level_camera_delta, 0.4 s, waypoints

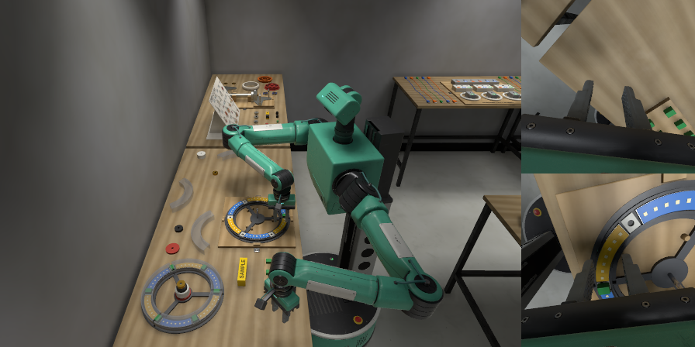R 79 1021 1099, 0 100 0, -100 0 1, 37. L 53 975 624, -1 100 0, -60 0 80, 39. Base. Camera 1104, 0 58 82, 100 1 0

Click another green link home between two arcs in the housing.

R454502350500500500500 L500500500 B500500500
